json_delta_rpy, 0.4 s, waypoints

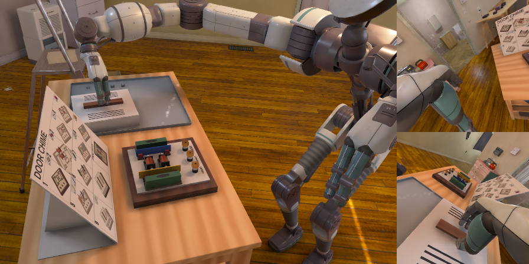R 730 -627 90, 0 0 -100, 32 95 0, 35, tips 21 30 153, 34 85 155, 9 86 154. L 617 291 295, 0 0 -100, -100 -9 0, 119, tips 22 14 152, 30 -130 154, 6 -130 154. Base. Camera 1180 470 732, -54 -62 -57, -78 63 5

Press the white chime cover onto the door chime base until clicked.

{"right": {"position": {"x": -1.1, "y": 0.9, "z": -15.9}, "rotation": {"roll": 0.1, "pitch": 0.1, "yaw": 0.0}, "thumb": {"thumb_x": 0.2, "thumb_y": 0.0, "thumb_z": 0.0}, "middle": {"middle_x": 0.0, "middle_y": 0.1, "middle_z": 0.0}}, "left": {"position": {"x": 0.5, "y": 0.2, "z": -0.4}}, "base": {"forward": 0.1, "left": 0.1, "turn_left": 0.0}}
